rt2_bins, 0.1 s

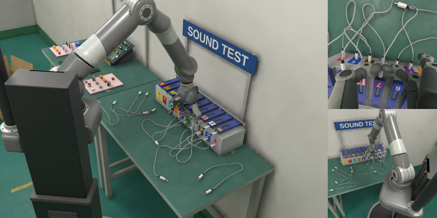R 414 -453 915, -2 -10 -99, 71 70 -9, 0, tips 0 -14 158, 30 101 173, 0 9 160, -30 102 173. Base. Camera -973 -443 1912, 82 7 -57, 9 -100 1

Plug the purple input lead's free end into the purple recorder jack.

0 129 126 129 127 127 129 255 128 128 128 128 128 128 128 128 128 128 128 128 128 128 128
